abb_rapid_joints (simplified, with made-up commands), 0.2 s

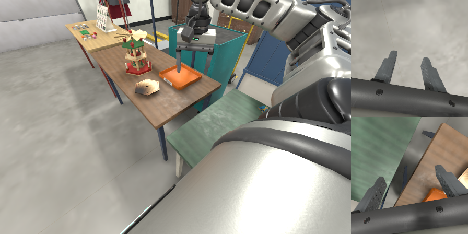R joints 106 77 -89 111 -80 104 -94, 372 -358 320, 0 0 -100, 77 64 0, 88. L joints 112 72 -95 97 -81 106 -87, 410 400 345, 0 0 -100, -93 38 0, 44. Torso joints 479. Base. Head -40 51. Camera 99 -49 546, 48 -40 -78, -64 -77 0
T_ROB_R: MoveAbsJ [105.6,76.5,-88.7,111.5,-80.4,103.9,-93.7], v10, fine, tool0;
T_ROB_R: g_MoveTo 87.8;
T_ROB_L: MoveAbsJ [112.4,72.3,-94.6,96.6,-81.1,105.9,-86.8], v10, fine, tool0;
T_ROB_L: g_MoveTo 44.2;
Set_torso [478.6];
Set_base [0.0,0.0,0.0];
Set_head [-39.9,51.0];

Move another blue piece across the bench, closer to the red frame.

T_ROB_R: MoveAbsJ [105.6,76.6,-88.7,111.5,-80.4,103.9,-93.8], v150, fine, tool0;
T_ROB_L: MoveAbsJ [112.3,72.1,-94.6,96.5,-81.1,105.9,-86.8], v150, fine, tool0;
Set_base [-0.3,0.0,-2.8];
Set_head [-39.7,51.0];
